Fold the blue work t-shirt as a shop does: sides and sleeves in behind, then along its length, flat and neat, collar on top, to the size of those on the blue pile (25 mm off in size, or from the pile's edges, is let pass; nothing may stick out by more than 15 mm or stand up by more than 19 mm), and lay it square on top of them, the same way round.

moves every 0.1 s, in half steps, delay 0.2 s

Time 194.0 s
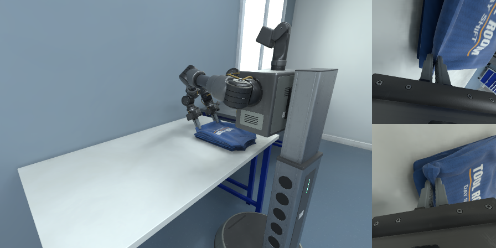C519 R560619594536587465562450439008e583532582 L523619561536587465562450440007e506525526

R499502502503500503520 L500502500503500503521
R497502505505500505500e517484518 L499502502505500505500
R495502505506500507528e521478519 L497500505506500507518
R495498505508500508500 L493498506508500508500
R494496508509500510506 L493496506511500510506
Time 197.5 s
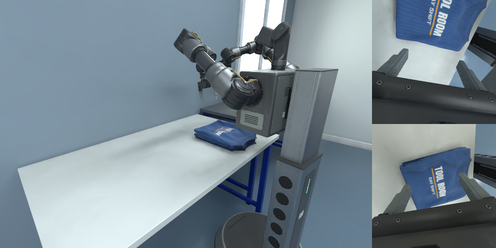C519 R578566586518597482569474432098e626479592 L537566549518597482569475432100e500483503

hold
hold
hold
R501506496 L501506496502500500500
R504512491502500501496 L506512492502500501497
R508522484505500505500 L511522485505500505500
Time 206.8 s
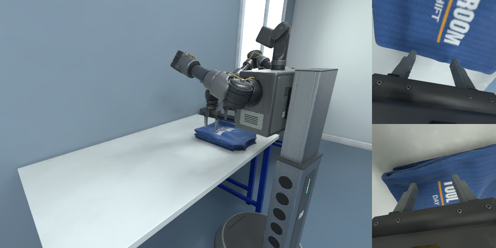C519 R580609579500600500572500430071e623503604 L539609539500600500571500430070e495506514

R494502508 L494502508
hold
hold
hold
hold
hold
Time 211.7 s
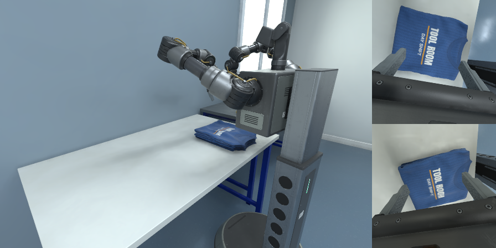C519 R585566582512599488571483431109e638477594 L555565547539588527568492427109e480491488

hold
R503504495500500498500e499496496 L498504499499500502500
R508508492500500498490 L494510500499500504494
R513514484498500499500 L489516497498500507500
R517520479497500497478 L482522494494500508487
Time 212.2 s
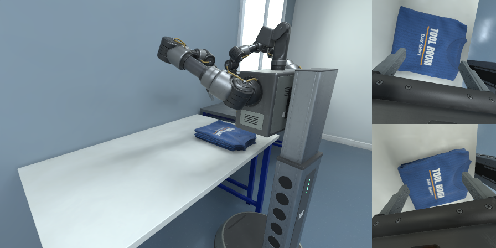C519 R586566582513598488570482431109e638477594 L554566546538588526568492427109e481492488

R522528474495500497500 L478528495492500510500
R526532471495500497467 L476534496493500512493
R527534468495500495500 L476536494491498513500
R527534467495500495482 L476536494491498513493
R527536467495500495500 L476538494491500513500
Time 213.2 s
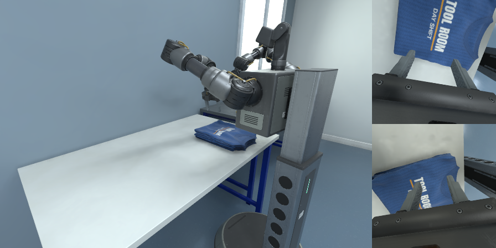C519 R597582568519596481569473432045e638486600 L544582544521597514570495429069e484494495

R526538473495500495500 L482540494491500513500
R526538473495500495489 L482540494491500513493e521506528
R526536471495500495500 L484540494491500515500
R528536470495500495490 L484540494491498515493
R528538470 L486540493491498513500
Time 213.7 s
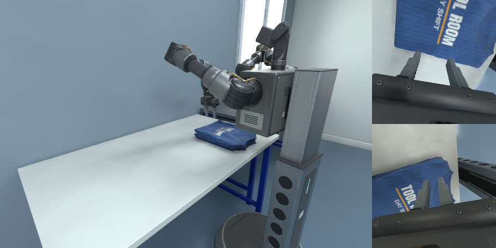C519 R604591560523595477568468434018e636492603 L539592542510599507571498429053e488497502

R526538473497500497495 L486540495493498512495
R526538473497500497500 L489542497496500507500
R526538473495500497500 L489542497497500505496
R528538470e483534506 L491542496
R528540470 L493544496
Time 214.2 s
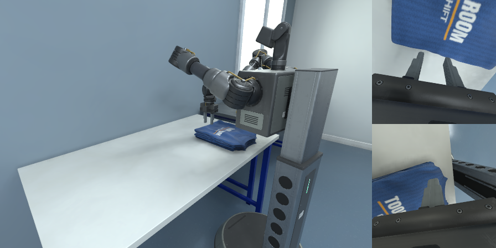C519 R611601553526593474567464435000e632501606 L536603541501600501572500430037e492501509

R525542475 L495544497
R517544484 L498544499
R508546492 L500544500
R503548497 L500544500500500500497
R500546500 L500538500
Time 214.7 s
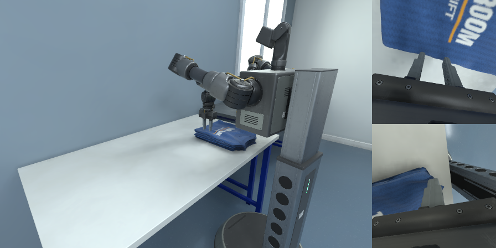C519 R617613547526593473566462435000e627514609 L534615540500600500572500430037e491512513

R500540500 L500532500
R500530500 L500524500
R500520500 L500516500
Le503502503
hold
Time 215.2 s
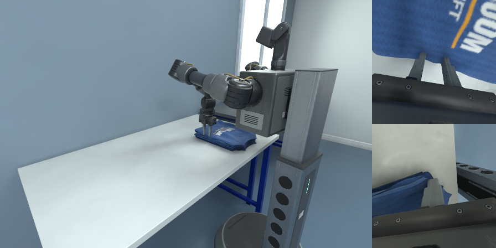C519 R617621547526593473566462435000e624523610 L534622541500600500572500430034e491517515

hold
hold
hold
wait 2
R500500500 L500502500
R500490500 L500494500
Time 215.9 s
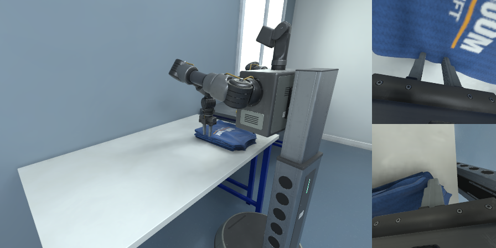C519 R617622547526593473567463435000e624523610 L534622541500600501572501430034e492517515

R500476502 L500484500
R500460502 L502472500
R500448500e507434486 L501466498
R500442500500500500511e491386463 L503462497
R500442506502498500500e464334422 L505468497
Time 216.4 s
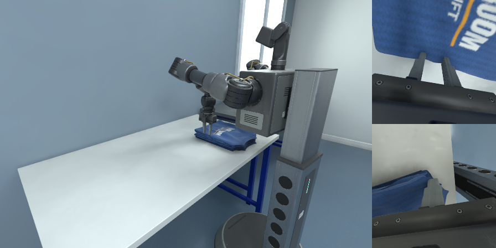C519 R617616548526593473566463435000e626519610 L535618541500600500572500430034e492515514

R494444518502500501523e457320393 L510474498500500500503
R491448529503502503500e498374426 L518480498
R489448540503502503518e551438481 L529482499500500500504
R489454548501500504500e579482519 L542486502
R487456555503500503511e579496526 L550488504
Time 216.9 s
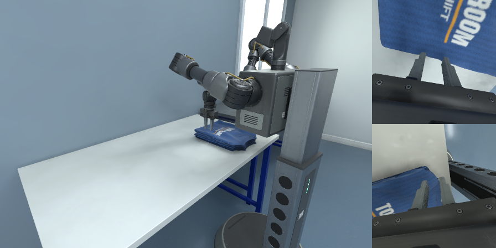C519 R615600552525594476567465434034e625482594 L538611540500600501572500430038e494508514

R481456554503500503500e570504524 L548492501
R475456548505500503511e559510520 L545494497
R471458542505500503500e546512517 L545498497
R473458540505500503511e532510513 L545502499
R473458540505500503500e521498501 L548506501
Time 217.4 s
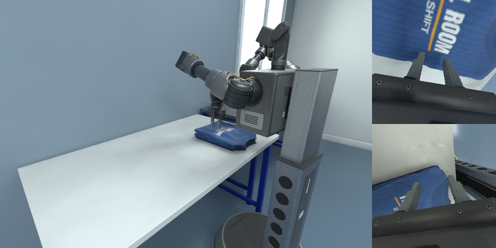C519 R611590564522595478568469433056e640482598 L549608540500600500572500430038e501507518

R472460536505500505510e512484491 L549510500
R467458535505500505500 L545512499
R466458535505500505511 L537512499
R464460538505498505500 L524516498
R466462537505498505511 L512520499
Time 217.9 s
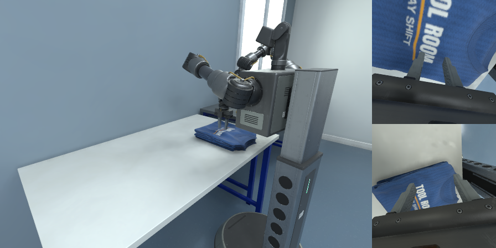C519 R602578575517597482569475432089e646480597 L561611540500600500572500430038e512509525

R464462538505500505500 L502528501
R464462538505500505507 L500534500
R467466535505500505500 L500536498
R472472528505500503503e491500496 L500532500
R480480519e492504502 L500526500
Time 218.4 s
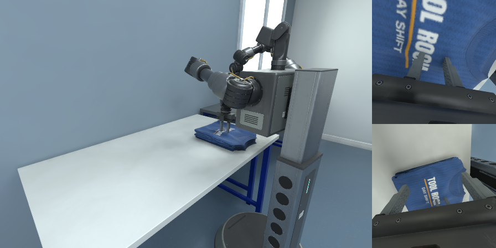C519 R593569584513598486570481432107e644475594 L563618540500600500572500430038e513515528

R487488514502500501500 L500518500500500500503
R492494508 L500510500500500500503
hold
L500504500500500500497
hold
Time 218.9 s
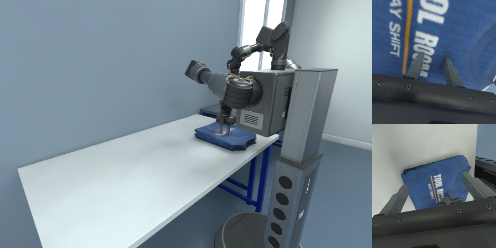C519 R590566588512598488571483431110e643476594 L563622540500600500571500430040e513518529

hold
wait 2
L500498500500500500503
L500488500500500500504
L500476500e499474494
L500464498500500500503e502462491
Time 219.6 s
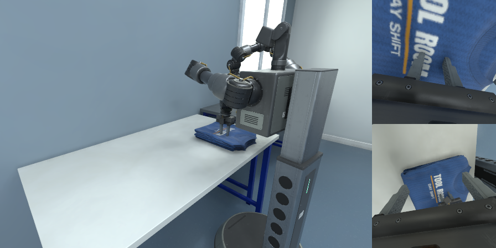C519 R590566587512598488571483431110e642476594 L563621540500600500571500430040e513518529

L500450500
L500442500502500500507
L500438500505500495500
L500438502506500490508
L501438504509500487500
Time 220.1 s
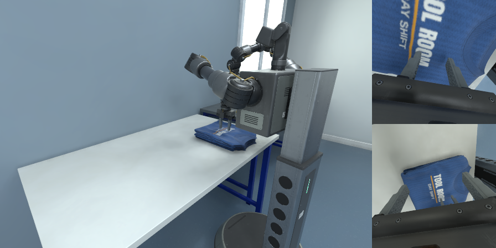C519 R590566588512598488571483431110e642476594 L563610540500600501571500430052e513509526

R500500500 L499438504511500485509
L500440506510502483500
L498438509510502483508
L496440509511500485500
L494440510511500485508
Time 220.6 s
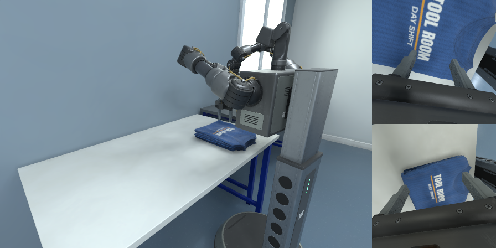C519 R590566588512598488571483431110e643476594 L563593542514599510571497429077e501498514

L492438510510502483500e456476447
L490438511510502483509
L489438513513500484500
L489440513513500484508
L489438513510502483500
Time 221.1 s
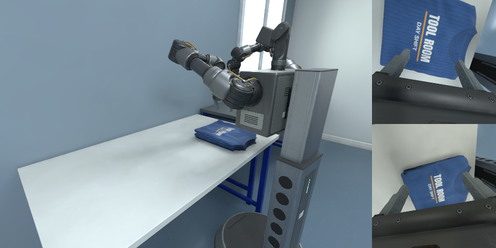C519 R590566588512598488571483431110e643476594 L561577544527594520570495429094e490493502

L487438514510502483506
L487446514509500485500
L488456511508500490500
L494468508506500492500
L498478507505500495500
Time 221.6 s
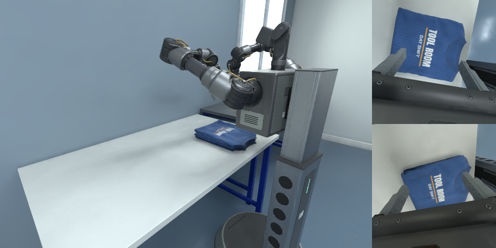C519 R590566588512598488571483431110e643476594 L558564547538588527569492428108e482493492

L497490505
hold
L500500500
hold
hold
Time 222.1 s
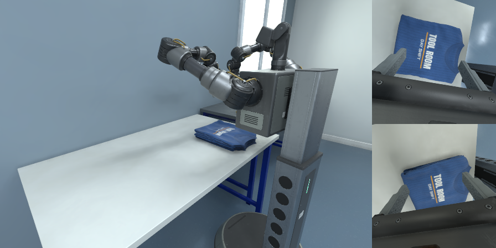C519 R590566588512598488571483431110e643476594 L557560549541586529568492427108e480493489

R498504500 L496504499
R492510502500500502496 L491510498499500502500
R486518503502500501500 L483520496495500505500
R483524504503500503492 L479528497494500508500
R479532505503500503500 L472536495490500511500e506498509
R477538506503500505496 L469542493491500515500
R475540506505500505500 L468544494491498515500
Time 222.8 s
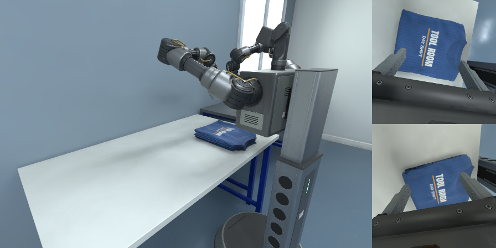C519 R588569588511599489571484431102e640478595 L554564548538588527568492428108e480494489

R477540506505500505495 L468546496489498515500
R477540506505500505500 L468544496489500515500
R479542505505500505496 L470544495489500515500
R481542505 L472546495491498515500
R481540505503500503496e477522506 L474546494491498515500
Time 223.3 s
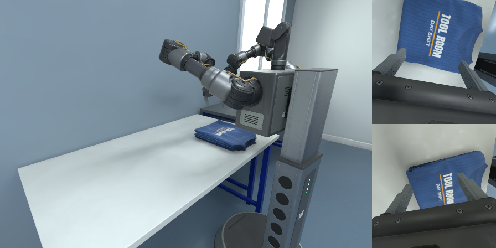C519 R581580590507600493571490431089e634485599 L545576547526595518570495428108e482495494

R483542504503500505500e481522507 L472548495489500515500
R483542504506500507496 L472546497489500515500
R484542504505500505500 L476546496489500515500
R485542506505500505495 L478546495491498513500
R487542505505500505500 L478546495491498513500
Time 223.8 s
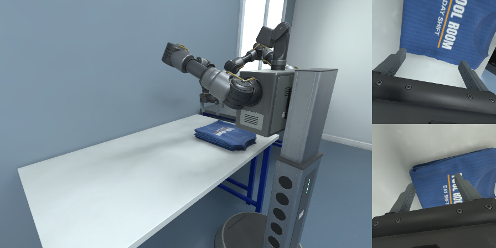C519 R577591591503600497572495430081e628491601 L538588545513599510571497429108e486498501

R487544505 L476548494491500515500e522512530
R488544503503500503500 L478548495491500515500
R490544502503500503495 L481546497493500512500
R492542502 L483546498
R492544502500500500500 L483548498499500502500
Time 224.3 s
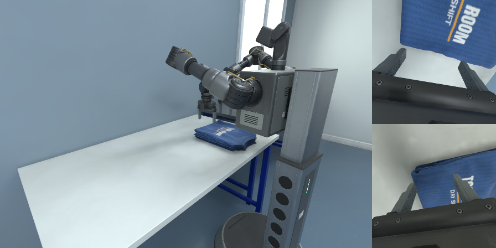C519 R573602592500600500572500430071e624499603 L533600544502600502571500430108e490503508

R494544501 L487550499
R496546501 L491550498
R500546500 L498550500
R502544500e497546513 L500548500
R500538500e502552516 L500544500
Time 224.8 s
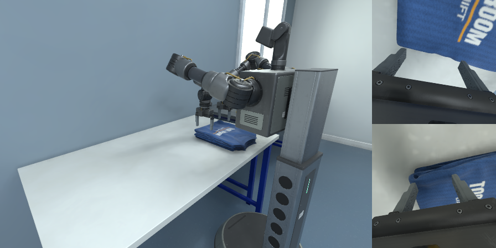C519 R572612593500600500572500430071e621506605 L529611544500600500571500430108e489511510

R500534500500500500497 L500538500
R500524500500500500509 L500528500
R500518500 L500518498
L500508498
hold
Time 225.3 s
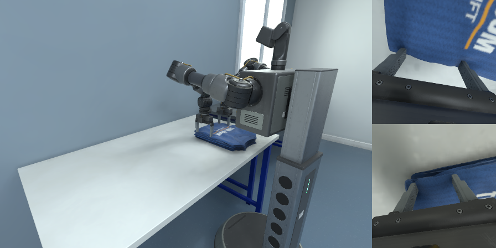C519 R572621593500600500572500430069e620516607 L529622544500600500571500430108e489519513

R500510500
L500506500
hold
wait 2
R500502500 L500500500
R500496500500500500503 L500492500
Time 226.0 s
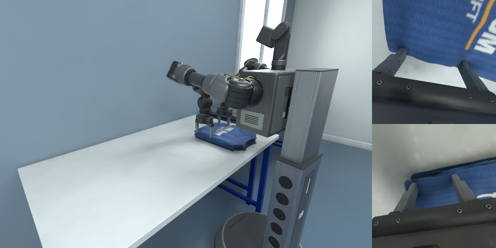C519 R572622593500600500572500430070e620517607 L529622544500600501571501430108e488519513

R500484500 L500478500
R500470500500500500504 L500464500
R500454498 L500450498
R501448498500500500503 L500444498
R502446500 L502442500501500498500e497454480
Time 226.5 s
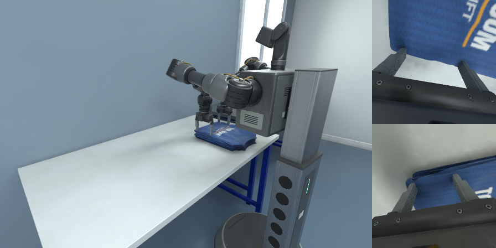C519 R572616593500600500572500430074e621513607 L529615544500600501571500430108e488514511

R500446500498500499504 L505442503504500493500e491456473
R502446500497500497500 L505444505508500490500
R503446497497500497504 L507444504509500487500
R505446495495500495500 L512444505511500487500
R505446497495500495504e511460487 L515442509511500487500
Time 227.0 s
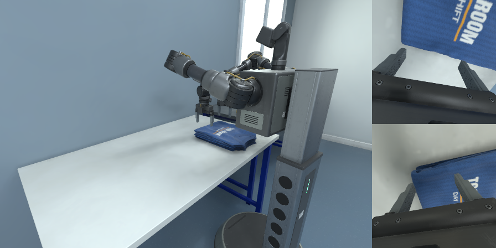C519 R573602593501600499572498430085e625503605 L530601545506600505571499430108e485504504

R510446498495500495500 L517444510511500487500
R511448495497500495505 L519444512511502485500
R511448493497500495500 L521444511511502485500
R511448493497500495504 L522444513511500485500
R513446493495500497500 L524444515511500487500
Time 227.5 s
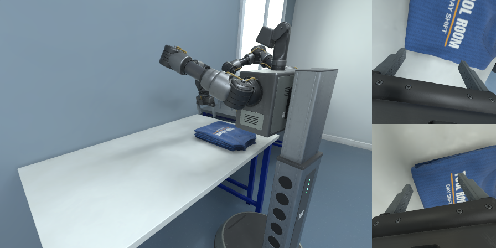C519 R575589592505600495571493430094e628494602 L535586547518597515571498429108e481499495

R517446494495500497504 L527444516511500487500e497480478
R519448493495500495500 L531444517511500487500
R518448491495500495504 L533446518511500485500
R518446491495500495500e516464482 L533446518511500485500
R518448491497500495503 L532448519511500487500
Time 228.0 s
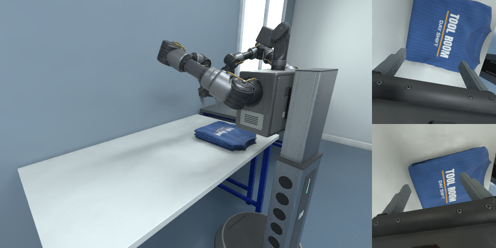C519 R578577590508599491571488431106e632488600 L541573551528593523570497429108e480495490

R516454492497500495500 L529452517510502489500
R515462492 L528460514508502490500
R511474495498500499500 L521472511506500492500
R510482498498500499500 L514482507505500495500
L507490504
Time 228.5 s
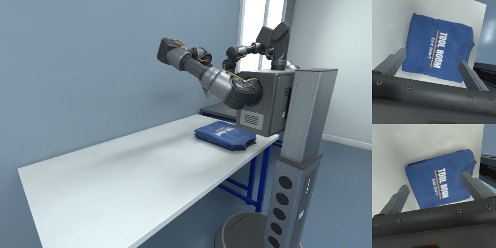C519 R582565588511599489571484431109e635480596 L548562555537588530569495428108e480493488

L502496501
hold
hold
hold
hold
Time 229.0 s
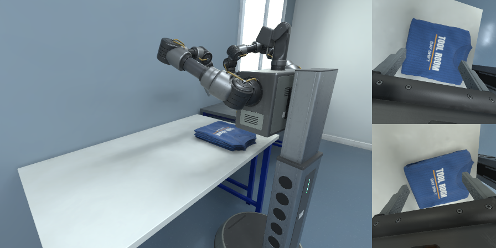C519 R583563588512599488571483431109e637479595 L550560556539587532569495428108e480493488

hold
hold
hold
hold
hold
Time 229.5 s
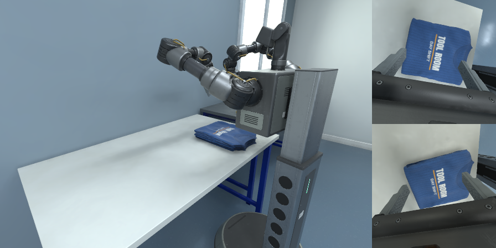C519 R583563588512599488571483431109e637479595 L550560556539587532569495428108e480493488

done
